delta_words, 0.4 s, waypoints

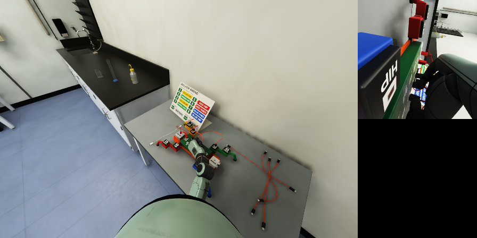R 149 709 481, 52 47 71, -77 -10 63, 12, tips 23 34 129, 23 78 131, 8 52 89, -13 48 79. Base. Head 0 44. Camera 807, 0 69 72, 100 0 0

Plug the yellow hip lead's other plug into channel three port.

R left 16 up 56 near 23 open 1t500500500i500500500m500500500r500500500 B500500500
